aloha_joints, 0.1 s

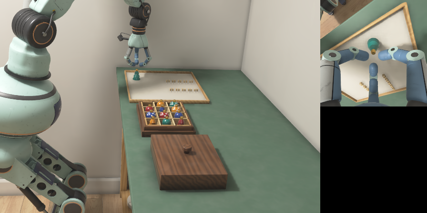R joints -39 30 103 -10 39 16, 364 312 72, 0 0 -100, 86 50 0, 21, tips 0 -19 132, 16 9 133, -16 9 132. Torso joints 204. Base. Camera 186 -1569 660, 14 91 -38, 99 -13 7
[-0.673, 0.526, 1.795, -0.177, 0.686, 0.276, 0.15, 0.000, -0.019, 0.132, 0.016, 0.009, 0.133, -0.016, 0.009, 0.132, 0.204, 0.000, 0.000, 0.000]

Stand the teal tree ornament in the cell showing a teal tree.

[-0.667, 0.559, 1.796, -0.184, 0.652, 0.279, 0.15, 0.000, -0.019, 0.132, 0.016, 0.009, 0.133, -0.015, 0.008, 0.132, 0.204, 0.000, 0.000, 0.000]
